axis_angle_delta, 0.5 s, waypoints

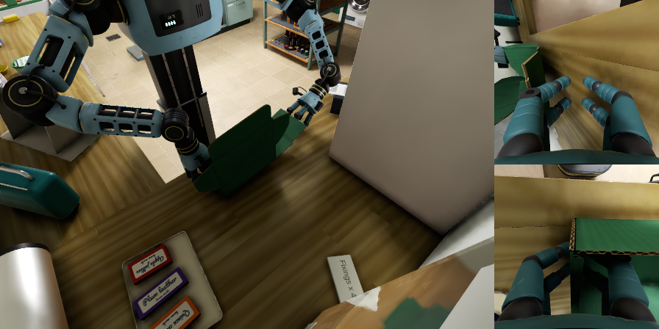R 416 -175 32, 13 16 -98, -3 99 15, 3, tips 19 -10 128, 19 8 128, -19 7 128, -19 -12 128. L 424 185 38, 0 -81 -59, 0 59 -81, 16, tips 19 16 131, 19 -16 131, -19 -16 131, -19 16 131. Base. Camera 902 -349 656, -54 36 -76, 62 78 -6

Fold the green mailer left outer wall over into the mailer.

right position: 0.1 0.6 -0.7; rotation: -1.00 -0.03 -0.01 7.8; gripper: 0.0; thumb: 0.0 2.1 -1.2; index: 0.0 -3.2 -2.5; middle: 0.0 -3.3 -2.6; ring: 0.0 3.6 -2.7
left position: 0.0 -1.8 3.4; rotation: 1.00 -0.01 0.00 6.2; gripper: 3.6; thumb: 0.0 0.8 0.0; index: 0.0 -1.3 0.0; middle: 0.0 -0.9 0.0; ring: 0.0 0.9 0.0
base: 0.0 0.0 0.0
